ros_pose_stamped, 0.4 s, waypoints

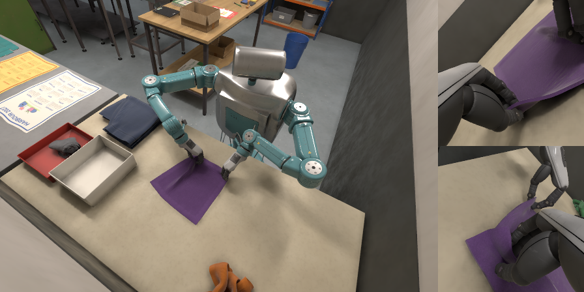R 465 -86 820, 0 1 -100, -5 100 1, 24, tips 15 28 124, 21 67 125, 4 67 125. L 458 96 828, 18 -2 -98, -98 10 -18, 0, tips 16 -41 123, 20 -56 125, 5 -55 124. Base. Camera 923 282 1684, -55 -29 -79, -54 84 7
right_pose: {position: {x: 0.4651, y: -0.0858, z: 0.8200}, orientation: {x: -0.025, y: 1.000, z: 0.004, w: 0.000}}
right_gripper: {position: 0.0237}
right_thumb: {thumb_x: 0.0153, thumb_y: 0.0281, thumb_z: 0.1237}
right_index: {index_x: 0.0212, index_y: 0.0666, index_z: 0.1251}
right_middle: {middle_x: 0.0041, middle_y: 0.0670, middle_z: 0.1249}
left_pose: {position: {x: 0.4579, y: 0.0960, z: 0.8280}, orientation: {x: -0.666, y: 0.741, z: -0.067, w: 0.058}}
left_gripper: {position: 0.0000}
left_thumb: {thumb_x: 0.0159, thumb_y: -0.0406, thumb_z: 0.1233}
left_index: {index_x: 0.0203, index_y: -0.0560, index_z: 0.1248}
left_middle: {middle_x: 0.0047, middle_y: -0.0549, middle_z: 0.1241}
base: {forward: 0.0000, left: 0.0000, turn_left: 0.000}

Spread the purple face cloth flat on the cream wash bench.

right_pose: {position: {x: 0.4651, y: -0.0858, z: 0.8173}, orientation: {x: -0.025, y: 1.000, z: 0.003, w: 0.000}}
right_gripper: {position: 0.0261}
right_thumb: {thumb_x: 0.0154, thumb_y: 0.0266, thumb_z: 0.1239}
right_index: {index_x: 0.0211, index_y: 0.0675, index_z: 0.1257}
right_middle: {middle_x: 0.0041, middle_y: 0.0673, middle_z: 0.1250}
left_thumb: {thumb_x: 0.0172, thumb_y: -0.0565, thumb_z: 0.1169}
left_index: {index_x: 0.0199, index_y: -0.0441, index_z: 0.1199}
left_middle: {middle_x: 0.0048, middle_y: -0.0509, middle_z: 0.1222}
base: {forward: 0.0000, left: 0.0001, turn_left: 0.000}
